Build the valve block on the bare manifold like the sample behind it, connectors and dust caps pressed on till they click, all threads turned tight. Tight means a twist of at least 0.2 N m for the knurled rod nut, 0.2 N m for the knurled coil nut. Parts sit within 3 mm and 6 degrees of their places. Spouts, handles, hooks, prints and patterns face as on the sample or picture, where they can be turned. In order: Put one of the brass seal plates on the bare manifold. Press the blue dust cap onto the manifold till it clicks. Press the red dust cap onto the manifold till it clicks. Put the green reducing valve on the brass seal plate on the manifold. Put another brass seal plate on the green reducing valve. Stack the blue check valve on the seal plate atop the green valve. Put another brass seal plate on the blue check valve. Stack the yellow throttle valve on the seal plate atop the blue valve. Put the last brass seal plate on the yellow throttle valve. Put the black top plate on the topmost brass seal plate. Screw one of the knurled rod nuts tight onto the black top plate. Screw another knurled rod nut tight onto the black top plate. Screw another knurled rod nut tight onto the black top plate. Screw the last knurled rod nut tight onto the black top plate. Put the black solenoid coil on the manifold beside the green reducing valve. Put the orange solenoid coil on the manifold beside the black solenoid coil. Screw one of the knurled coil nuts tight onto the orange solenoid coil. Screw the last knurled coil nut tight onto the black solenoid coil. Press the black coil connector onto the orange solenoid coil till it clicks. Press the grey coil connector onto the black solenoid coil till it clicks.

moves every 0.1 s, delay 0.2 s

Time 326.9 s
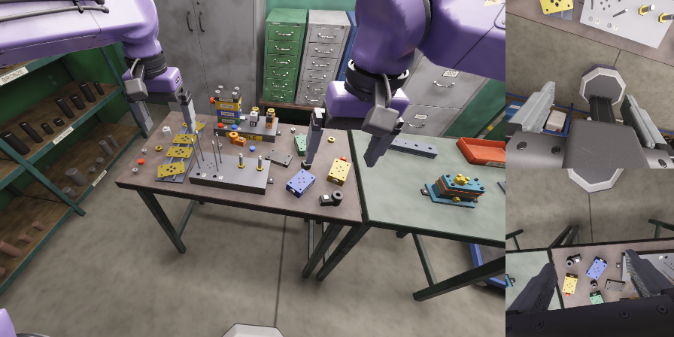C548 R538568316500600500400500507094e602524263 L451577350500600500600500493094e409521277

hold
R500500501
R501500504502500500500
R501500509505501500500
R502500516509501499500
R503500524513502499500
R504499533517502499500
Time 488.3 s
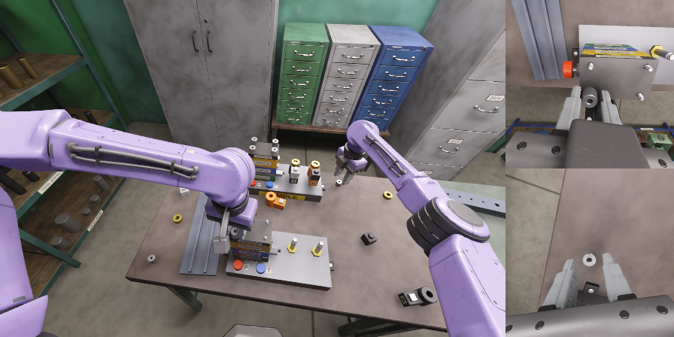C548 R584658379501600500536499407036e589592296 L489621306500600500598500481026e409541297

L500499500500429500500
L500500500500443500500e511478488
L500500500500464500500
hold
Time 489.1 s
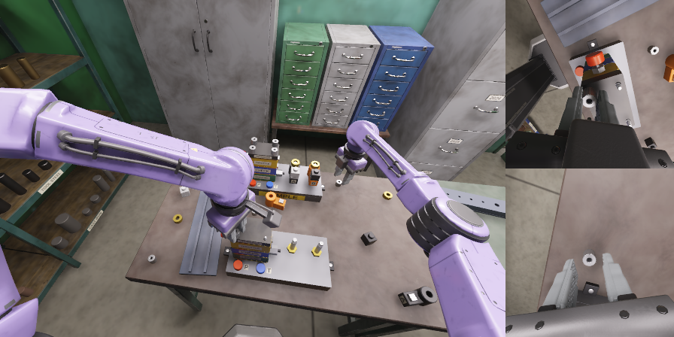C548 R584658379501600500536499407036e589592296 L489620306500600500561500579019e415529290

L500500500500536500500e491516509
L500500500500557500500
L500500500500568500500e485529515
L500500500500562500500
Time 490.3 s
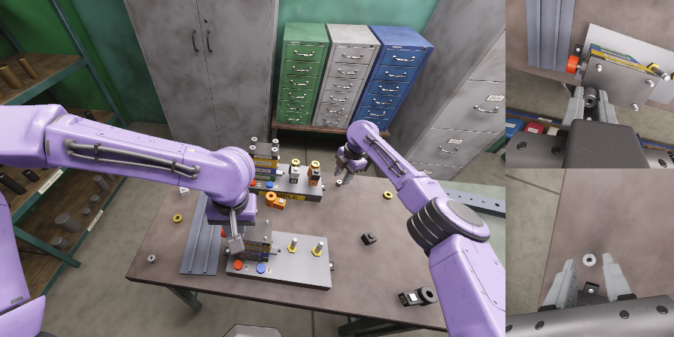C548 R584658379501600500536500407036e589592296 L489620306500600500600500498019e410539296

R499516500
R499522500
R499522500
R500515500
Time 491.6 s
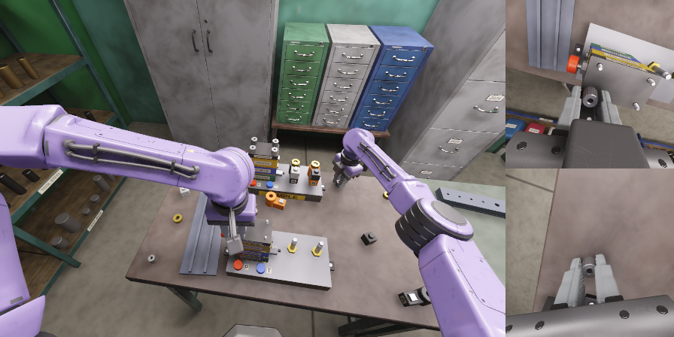C548 R584666379501600500536499407019e585594297 L489620306500600500600500497026e410539296

R494461495500497500500 L482477500e478498486
R489447490500494500500e531487490 L464479500e462502477
R482439484500490500500e533485488 L447490500e449512470
R475438478500486500500e530484487 L438503499e443522466
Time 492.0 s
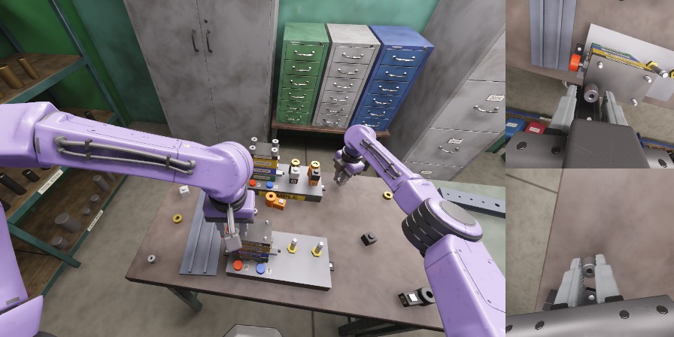C548 R583661379501600500537500407019e588593296 L488616305500600500600500497037e407539294

R468441473499482500500e527484488 L435515499e443531464
R464446469499479500500e522484489 L436523499e447538462
R462451466499477500500 L439529499e451544460
R460456464499476500500 L441534499
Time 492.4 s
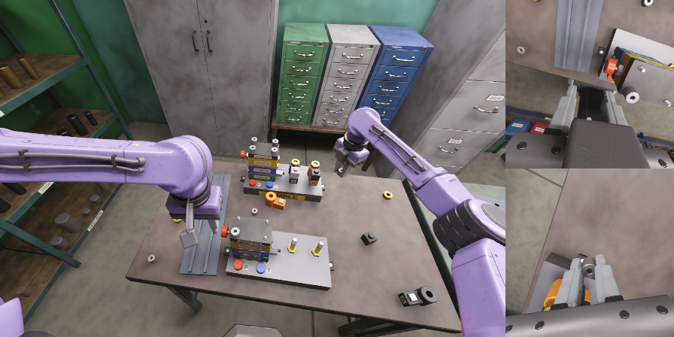C548 R576642373501600501549500413019e599588292 L470615306501600500600499497037e390544284

R459461463499475500500 L444539499
R457466463499475500500 L446543499
R458470463499475500500 L450547499
R457473463498475501500e500489501 L453550499
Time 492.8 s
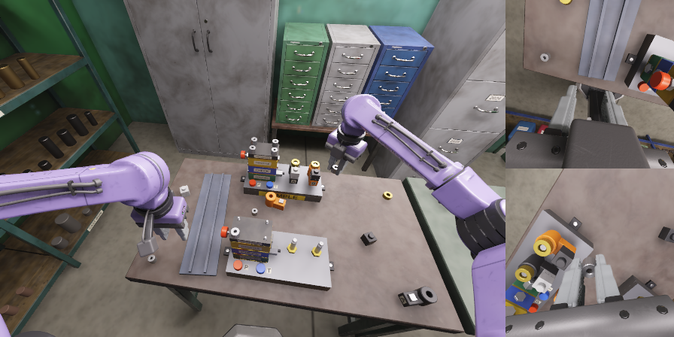C548 R564627362501600501570500429019e604583289 L450625306501600500600499497037e375559270

R457476463498475501500 L457552499
R457479463499475500500 L460553499
R457483463499474500500e493494505 L467550499e496519478
R457486463499474500500e491495506 L473545499
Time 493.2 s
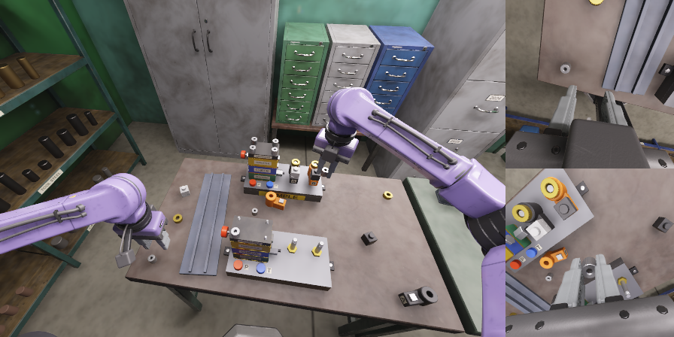C548 R550617350500600500587500451019e605578289 L435640306501600500600499497037e368574256

R458489463499475500500e490497507 L481534499
R458492464499475500500e486499509 L487525499
R458495463499475500500 L493514499
R458498463500475500500
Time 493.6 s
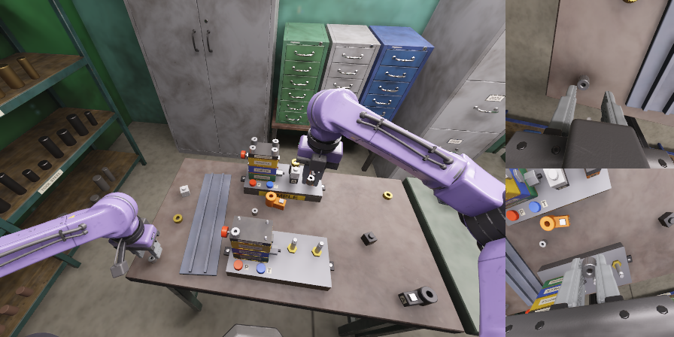C548 R536612338501600500597499477019e603577291 L426655305500600500600500497037e367579249

R458503463500475501500
R459506464500476501500
R462511467499477501500
R466513470499480500500e477514510
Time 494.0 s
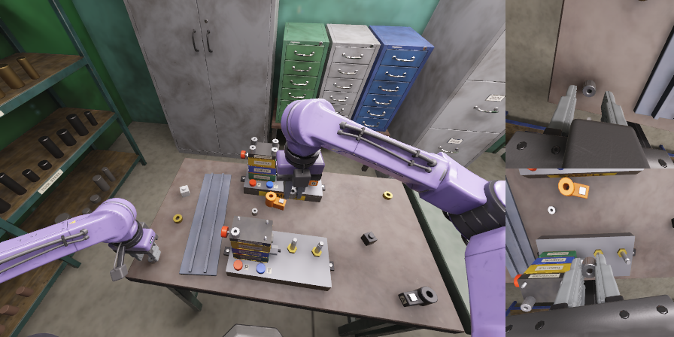C548 R523611326501600500600499505019e597577294 L424659305500600500600500497037e367580248

R473513477499484500500e480515508
R481511483500485500500
R489507490500472501500
R495504495500454501500
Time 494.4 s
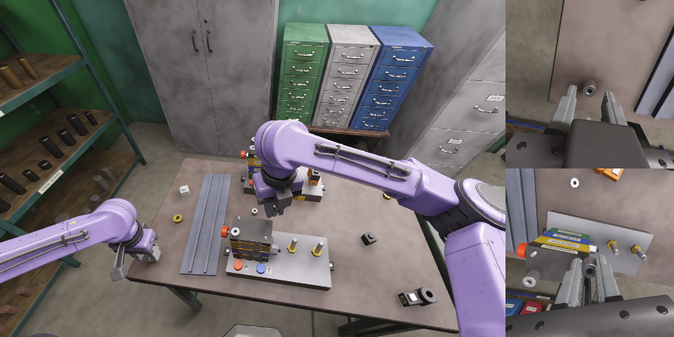C548 R511615316501600500596499529019e590580297 L424659305500600500600500497037e367580248

R499501498500439501500
R500500500500433500500e494514500
R500500501500430500500e495509500
R500500501500430500500e497505500
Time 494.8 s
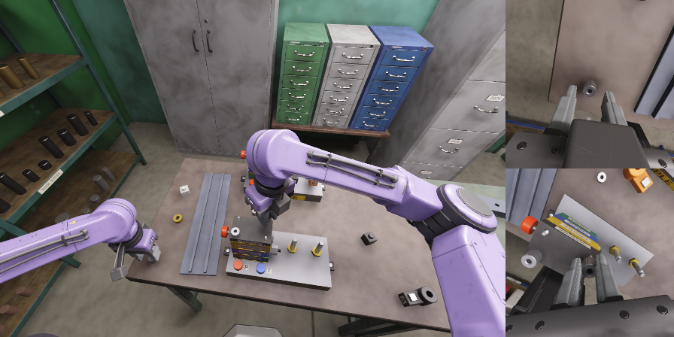C548 R508617314500600500575500566019e587586298 L424659305500600500600500497037e367580248

R500500500500429500500e497504500
R501500499500433500500
R500500499500451500500
R500500500
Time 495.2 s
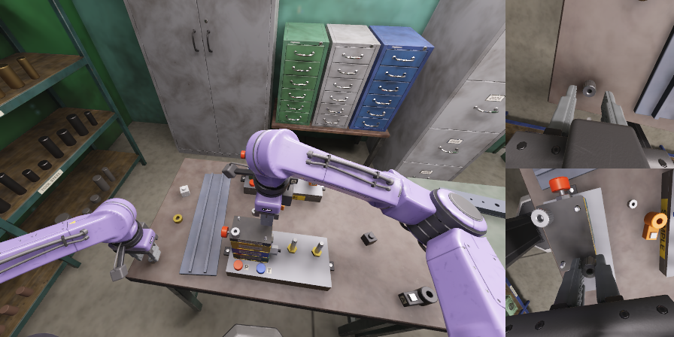C548 R509617314500600500507500600019e586588298 L424659305500600500600500497037e367580248

hold
R500500500500497500500
hold
hold
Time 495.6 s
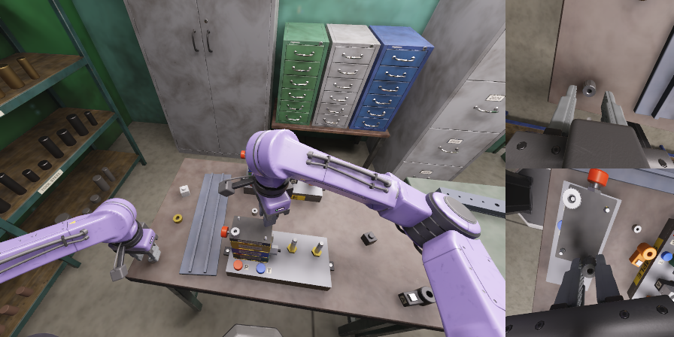C548 R508617314500600500465500594019e586591298 L424659305500600500600500497037e367580248

R501502500
R501504501
R501506501
R501507500
